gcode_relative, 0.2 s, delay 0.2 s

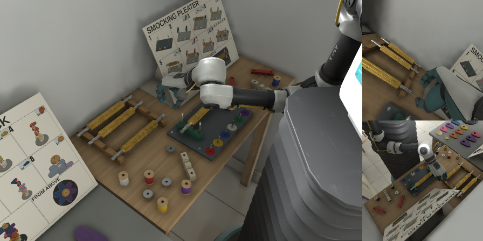R 407 -356 86, 12 -10 -99, 77 -62 16, 32, tips 15 23 124, 23 71 125, 6 71 126, -10 40 67, -21 39 60. Base. Camera 412 418 789, -4 -70 -71, -100 3 3

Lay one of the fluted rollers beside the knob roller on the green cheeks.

G91 G1 X47.2 Y10.3 Z-0.6 A0.6 B0.8 C0.0 S32.3
